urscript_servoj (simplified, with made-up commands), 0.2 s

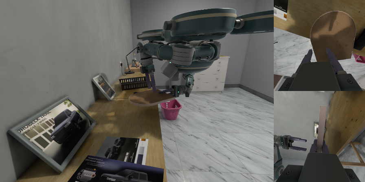R joints -43 4 -52 105 -134 -47 -161, 205 14 100, 99 15 -1, -1 -1 -100, 15. L joints 89 32 -80 103 101 -102 80, 295 103 182, -17 -2 -99, 13 -99 0, 50. Torso joints 498. Camera 522 784 409, -19 -93 -32, -97 22 -5
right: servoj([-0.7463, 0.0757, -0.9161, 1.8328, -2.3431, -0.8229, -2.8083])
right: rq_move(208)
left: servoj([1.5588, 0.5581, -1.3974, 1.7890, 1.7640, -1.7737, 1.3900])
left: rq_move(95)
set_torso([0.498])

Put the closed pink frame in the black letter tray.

right: servoj([-0.7631, 0.0682, -0.9111, 1.8615, -2.3656, -0.8056, -2.8112])
right: rq_move(254)
left: servoj([1.5608, 0.5577, -1.3964, 1.7880, 1.7655, -1.7756, 1.3898])
